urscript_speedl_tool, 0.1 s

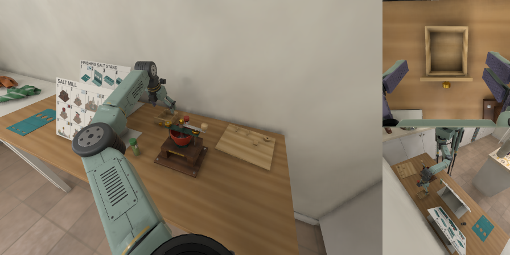R -152 431 683, 14 94 31, 91 0 -41, 114. Base. Camera 534, 0 64 76, 100 0 0

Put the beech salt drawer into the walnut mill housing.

speedl(in_tool([0.000, 0.000, 0.000, 0.00, 0.00, 0.00]), a=5)
rq_move(13)
set_base([0.000, 0.000, 0.00])
